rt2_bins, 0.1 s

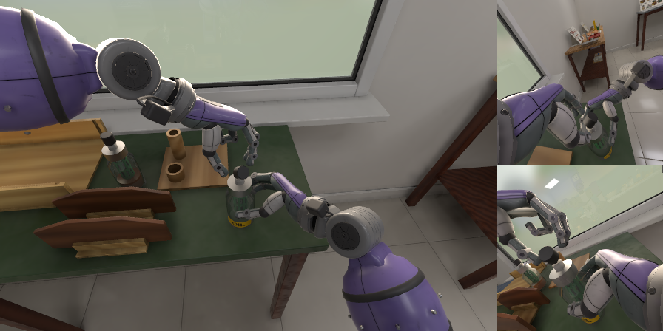R 466 -38 73, 16 88 -45, 98 -17 1, 53, tips 15 12 124, 21 79 125, 4 80 125, -12 77 122. L 478 -27 170, -19 -13 -97, -43 90 -4, 38, tips 17 -23 124, 23 -73 125, 7 -78 125, -10 -42 60. Base. Camera 175 -11 484, 68 -9 -73, -14 -99 0

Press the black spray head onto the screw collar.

0 128 128 128 128 128 128 154 128 128 128 128 128 128 128 128 128 128 128 128 127 128 128 129 127 128 152 128 128 128 128 128 128 128 129 128 128 128 129 128 128 128
